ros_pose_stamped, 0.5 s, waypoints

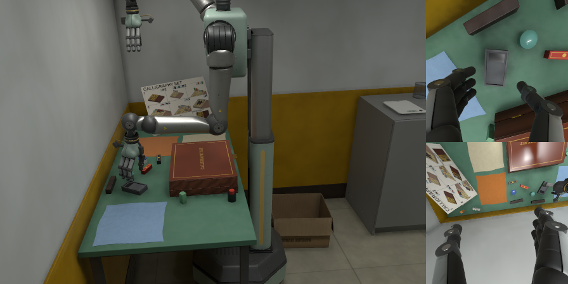R 475 -103 561, 0 0 -100, 0 100 0, 126, tips 0 -75 145, 23 74 147, 0 74 147, -23 74 147. L 464 301 92, 6 1 -100, -43 -90 -3, 75, tips 0 46 145, 23 -46 147, 0 -47 147, -23 -46 147. Base. Camera 79 1654 858, 2 -91 -42, -100 -1 -4
right_pose: {position: {x: 0.4748, y: -0.1025, z: 0.5611}, orientation: {x: 0.000, y: -1.000, z: 0.000, w: 0.001}}
right_gripper: {position: 0.1261}
right_thumb: {thumb_x: 0.0000, thumb_y: -0.0753, thumb_z: 0.1451}
right_index: {index_x: 0.0230, index_y: 0.0736, index_z: 0.1467}
right_middle: {middle_x: 0.0000, middle_y: 0.0736, middle_z: 0.1467}
right_ring: {ring_x: -0.0230, ring_y: 0.0736, ring_z: 0.1467}
left_pose: {position: {x: 0.4640, y: 0.3009, z: 0.0918}, orientation: {x: -0.975, y: 0.220, z: -0.029, w: 0.010}}
left_gripper: {position: 0.0753}
left_thumb: {thumb_x: 0.0000, thumb_y: 0.0462, thumb_z: 0.1450}
left_index: {index_x: 0.0230, index_y: -0.0460, index_z: 0.1467}
left_middle: {middle_x: 0.0000, middle_y: -0.0468, middle_z: 0.1468}
left_ring: {ring_x: -0.0230, ring_y: -0.0465, ring_z: 0.1469}
base: {forward: 0.0000, left: 0.0000, turn_left: 0.000}

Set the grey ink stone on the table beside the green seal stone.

right_pose: {position: {x: 0.4749, y: -0.1027, z: 0.5611}, orientation: {x: 0.000, y: -1.000, z: 0.000, w: 0.001}}
left_pose: {position: {x: 0.4730, y: 0.3047, z: 0.0233}, orientation: {x: -0.975, y: 0.220, z: 0.000, w: -0.001}}
left_gripper: {position: 0.0760}
left_thumb: {thumb_x: 0.0000, thumb_y: 0.0479, thumb_z: 0.1450}
left_index: {index_x: 0.0230, index_y: -0.0458, index_z: 0.1468}
left_middle: {middle_x: 0.0000, middle_y: -0.0464, middle_z: 0.1470}
left_ring: {ring_x: -0.0230, ring_y: -0.0459, ring_z: 0.1469}
base: {forward: -0.0001, left: 0.0001, turn_left: 0.000}
